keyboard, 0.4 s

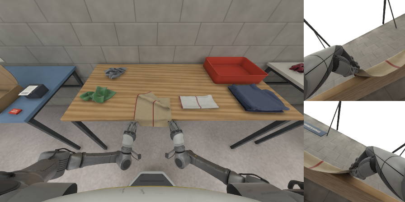R 126 615 340, -21 7 98, -2 -100 7, 0, tips 17 42 135, 25 53 135, 8 50 135, -11 51 132. L -109 616 334, 21 7 97, -1 100 -7, 0, tips 18 -47 135, 26 -56 136, 6 -48 134, -11 -51 132. Base. Head 0 49. Camera 622, 0 75 66, 100 0 0

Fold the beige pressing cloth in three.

R> d1 r19 w10 k5 j1 L> a1 r21 w9 k5
